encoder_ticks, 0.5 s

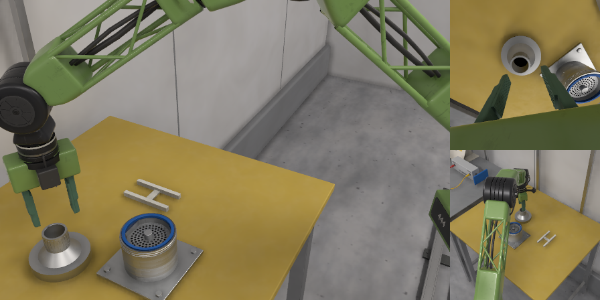R joints -4 46 78 0 57 -117, 990 64 117, -1 0 -100, -85 -52 1, 60. Torso joints 605. Camera 694 715 692, -2 -83 -55, -100 2 1
2003,2567,2936,2046,2694,714,60,605

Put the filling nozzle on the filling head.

2004,2584,2926,2045,2682,656,60,605
